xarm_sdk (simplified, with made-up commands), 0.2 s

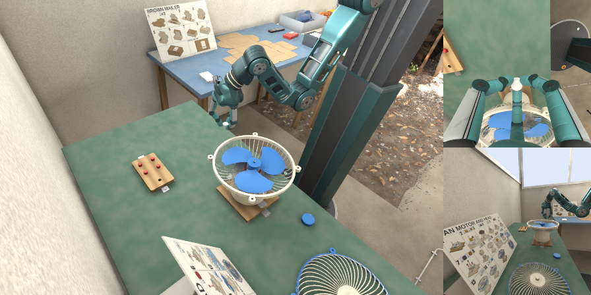R 479 -10 952, 0 -1 -100, -90 44 -1, 17, tips 0 -16 153, 13 8 153, -16 9 152. Base. Camera 774 595 1479, -31 -65 -69, -92 38 5
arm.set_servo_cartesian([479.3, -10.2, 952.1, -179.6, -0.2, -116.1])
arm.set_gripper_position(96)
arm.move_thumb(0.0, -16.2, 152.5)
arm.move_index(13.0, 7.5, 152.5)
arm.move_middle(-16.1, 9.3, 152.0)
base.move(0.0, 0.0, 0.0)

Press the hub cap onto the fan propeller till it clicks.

arm.set_servo_cartesian([476.8, 49.0, 967.9, -179.8, -0.1, -111.6])
arm.set_gripper_position(12)
arm.move_thumb(0.0, -8.5, 149.3)
arm.move_index(3.8, 1.6, 147.6)
arm.move_middle(-7.7, 4.4, 147.9)
base.move(0.3, 0.0, 0.0)
